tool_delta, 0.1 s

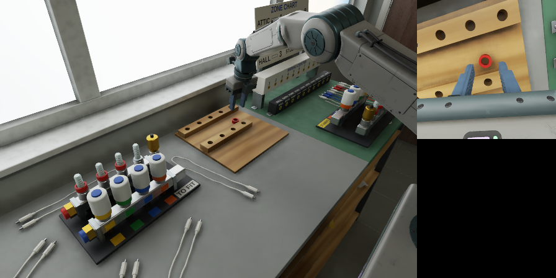R 109 486 908, -9 99 13, 84 1 55, 40. Base. Camera 571, 0 58 82, 100 0 0

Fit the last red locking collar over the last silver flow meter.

R498498511500500500500 B500500500
